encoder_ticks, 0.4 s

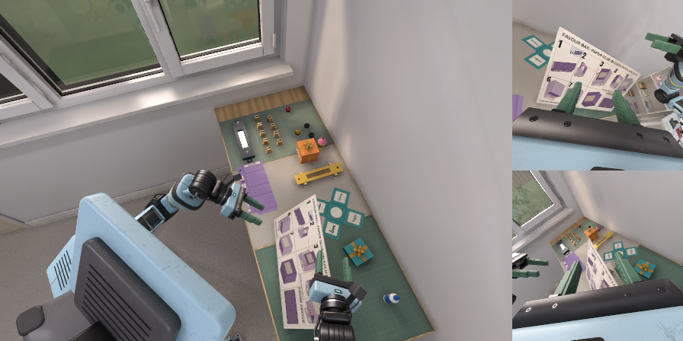R joints 70 32 -29 118 -123 74 22, 550 -108 396, 65 62 -45, 63 -76 -14, 61. L joints 48 32 -12 127 -111 78 20, 478 139 323, 48 -74 -47, -62 -66 42, 57. Torso joints 471. Base. Camera 342 -118 1142, 24 42 -87, 81 -58 -6
2850,2413,1718,3393,643,2892,2297,61,2597,2415,1912,3488,790,2934,2271,57,471,0,0,2048

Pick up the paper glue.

2856,2432,1672,3235,614,2922,2261,51,2576,2378,1927,3454,889,2869,2121,52,471,0,0,2048
